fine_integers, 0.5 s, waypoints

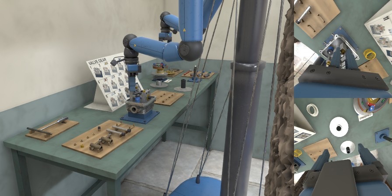R 562 -394 265, 0 0 -100, 0 -100 0, 94. L 366 204 153, 0 0 -100, 75 -66 0, 20. Base. Camera -435 1143 484, 58 -76 -30, -80 -60 0
56228,-39352,26451,31416,0,-9,9400,36601,20425,15320,28599,12962,-21,2017,0,0,0

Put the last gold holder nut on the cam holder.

56229,-39346,26459,31416,0,-5,9400,36082,23572,17279,27154,15753,-11,2017,4,-21,-2
